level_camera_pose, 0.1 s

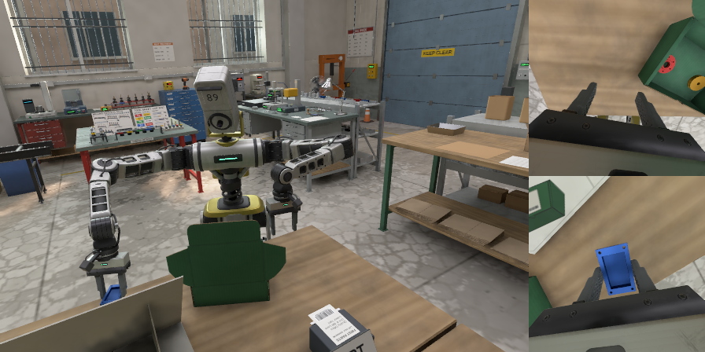R -495 636 772, 1 99 -16, -100 0 -9, 49. L 40 560 978, 0 100 0, -95 0 -30, 69. Base. Camera 1541, -2 34 94, 100 5 0
R376659443501599484400500491049 L510640495500600500405500470069 B500500500

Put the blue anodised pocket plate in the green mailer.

R376659443501599484400500491039 B511500479
